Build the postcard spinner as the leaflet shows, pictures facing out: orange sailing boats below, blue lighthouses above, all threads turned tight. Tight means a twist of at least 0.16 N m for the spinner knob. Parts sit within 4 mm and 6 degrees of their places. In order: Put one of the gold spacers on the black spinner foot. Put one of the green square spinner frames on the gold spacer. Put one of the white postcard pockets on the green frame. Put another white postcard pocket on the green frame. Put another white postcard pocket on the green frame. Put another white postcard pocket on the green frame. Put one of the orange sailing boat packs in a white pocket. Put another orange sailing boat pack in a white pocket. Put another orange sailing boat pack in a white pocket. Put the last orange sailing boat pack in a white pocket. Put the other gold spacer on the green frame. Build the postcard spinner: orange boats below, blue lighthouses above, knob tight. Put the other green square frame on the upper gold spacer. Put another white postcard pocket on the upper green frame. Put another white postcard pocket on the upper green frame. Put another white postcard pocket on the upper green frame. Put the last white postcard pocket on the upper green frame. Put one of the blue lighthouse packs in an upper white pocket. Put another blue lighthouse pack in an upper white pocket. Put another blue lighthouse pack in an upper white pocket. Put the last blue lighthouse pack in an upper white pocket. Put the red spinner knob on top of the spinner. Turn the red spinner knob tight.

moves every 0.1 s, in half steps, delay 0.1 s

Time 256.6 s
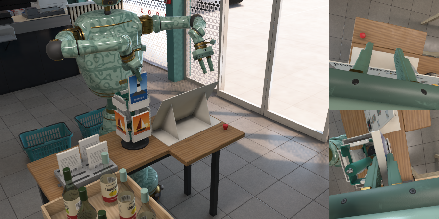C527 R465655628528593524560503420012e379605604 L557660667528588462419500441039e547613760

R498536499
R499532502
R499522502
R499512502
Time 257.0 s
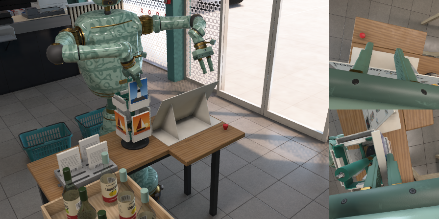C527 R465662628528593524560503420012e379609603 L557660667528588462419500441039e547613760

hold
hold
R500500500500500500514
hold
hold
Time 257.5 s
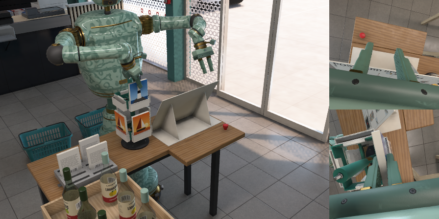C527 R465663628528593525560503420023e378610603 L557660667528588462419500441039e547613760

hold
R497488501
R497468501e499474502
R498450499e495466502
